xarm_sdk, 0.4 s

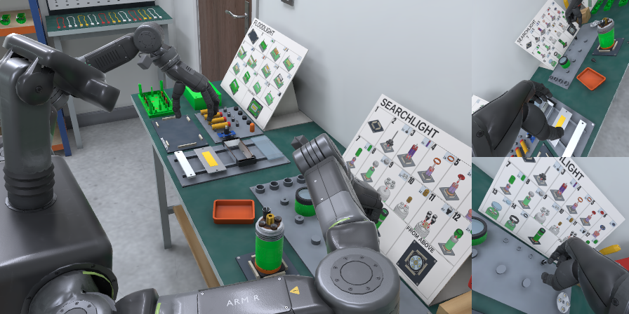R 614 -118 918, 1 0 -100, 98 -18 1, 11, tips 15 29 125, 15 65 125, 7 43 74, -10 40 66, -22 39 60. L 493 349 1006, 0 0 -100, -76 64 0, 68, tips 15 -5 125, 21 -89 126, 4 -88 125, -12 -89 122, -28 -91 109. Base. Camera 33 -611 1533, 44 72 -53, 85 -52 0
right.set_servo_cartesian([613.9, -117.9, 917.8, 179.3, 0.0, 79.7])
right.set_gripper_position(96)
right.move_thumb(15.5, 28.6, 124.5)
right.move_index(14.9, 65.4, 125.3)
right.move_middle(6.5, 43.3, 74.0)
right.move_ring(-10.3, 40.5, 65.8)
right.move_little(-21.8, 38.8, 59.6)
left.set_servo_cartesian([492.8, 349.3, 1006.0, -179.9, 0.0, -130.1])
left.set_gripper_position(606)
left.move_thumb(15.1, -4.9, 124.6)
left.move_index(21.3, -88.6, 125.6)
left.move_middle(3.6, -88.2, 125.2)
left.move_ring(-12.4, -88.6, 122.0)
left.move_little(-28.0, -90.5, 108.8)
base.move(0.0, 0.0, 0.0)

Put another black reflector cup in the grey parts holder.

right.set_servo_cartesian([532.2, -62.7, 966.4, 180.0, 0.0, 80.2])
right.move_thumb(15.6, 28.4, 124.5)
right.move_index(14.8, 65.2, 125.2)
right.move_middle(6.5, 43.5, 74.2)
right.move_ring(-10.3, 40.6, 66.0)
right.move_little(-21.5, 38.8, 59.5)
left.set_servo_cartesian([493.1, 349.2, 1006.3, -179.9, 0.0, -130.1])
left.move_thumb(15.2, -4.8, 124.5)
left.move_index(21.2, -89.3, 125.5)
left.move_middle(3.6, -88.3, 125.2)
left.move_ring(-12.3, -88.7, 122.0)
left.move_little(-27.9, -90.6, 109.0)
base.move(-0.2, -0.1, 0.0)
